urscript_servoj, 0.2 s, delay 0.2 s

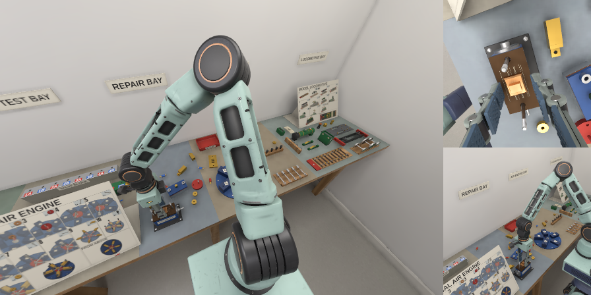R joints 11 40 59 126 -52 44 -4, 327 237 96, -1 0 -100, 100 -3 -1, 42. Torso joints 425. Base. Camera -5 104 714, 65 -27 -71, -38 -92 0
servoj([0.1931, 0.7020, 1.0327, 2.2051, -0.9156, 0.7666, -0.0704])
rq_move(177)
set_torso([0.425])
set_base([0.000, 0.000, 0.0000])

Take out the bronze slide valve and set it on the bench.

servoj([0.1775, 0.7106, 1.0122, 2.2083, -0.9341, 0.7508, -0.0553])
